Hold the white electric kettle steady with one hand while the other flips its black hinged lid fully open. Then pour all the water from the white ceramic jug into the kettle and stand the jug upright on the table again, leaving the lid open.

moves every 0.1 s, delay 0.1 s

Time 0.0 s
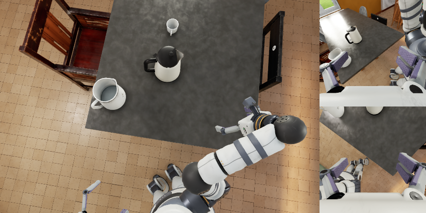C580 R568669269478595520588511546120e531644224 L464668205559548565568514428120e403687128

hold
R500502502
R500504506500499501500
R499509515501497503500
R498514524501495505500
R496522535502492506500
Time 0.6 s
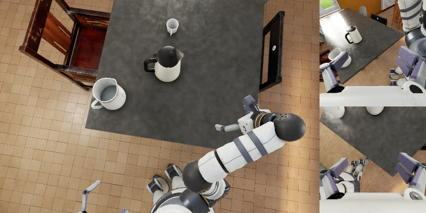C580 R568671272476595520587512547120e531644226 L464668205559548565568514428120e403687128

R495527544503491508500
R493532550505490509500
R491534553506489510500
R488536554508489511500
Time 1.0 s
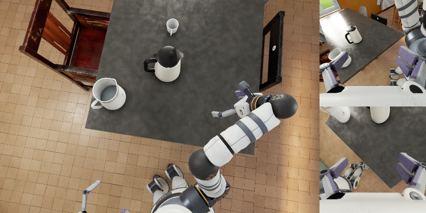C580 R566681288464591519579519558120e537646235 L464668205559548565568514428120e403687128

R486536554509489512500
R484536552511489512500
R482537551512489512500
R480538550514490513500
